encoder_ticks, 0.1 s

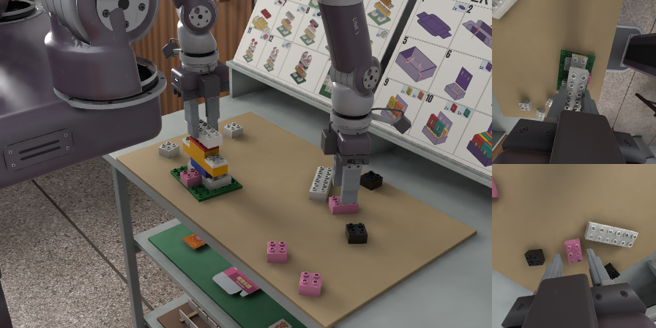R joints 0 61 27 71 0 21 -148, 488 -190 56, 0 0 -100, 53 85 0, 49. L joints -25 14 75 73 0 18 -72, 350 55 127, 0 0 -100, -99 12 0, 30. Torso joints 832. Base. Camera -222 -811 639, 53 68 -50, 79 -62 -1
2050,2742,2360,2854,2049,2284,359,49,1765,2208,2900,2874,2050,2256,1228,30,832,0,0,2048

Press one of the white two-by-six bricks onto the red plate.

2050,2742,2360,2854,2049,2284,359,49,1766,2220,2900,2865,2050,2252,1227,0,832,0,0,2048
